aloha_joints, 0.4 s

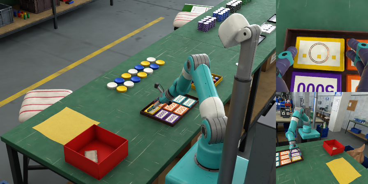R joints 42 50 98 79 35 -45, 520 -265 853, 67 7 -74, 9 -100 -1, 75, tips 0 -45 122, 10 44 123, -10 44 123. Torso joints 546. Camera -377 1201 1973, 48 -71 -52, -82 -57 2
[0.739, 0.871, 1.704, 1.374, 0.608, -0.790, 0.71, 0.000, -0.045, 0.122, 0.010, 0.044, 0.123, -0.010, 0.044, 0.123, 0.546]

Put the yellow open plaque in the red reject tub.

[0.728, 0.867, 1.729, 1.423, 0.600, -0.831, 0.71, 0.000, -0.046, 0.122, 0.010, 0.044, 0.123, -0.010, 0.044, 0.123, 0.546]
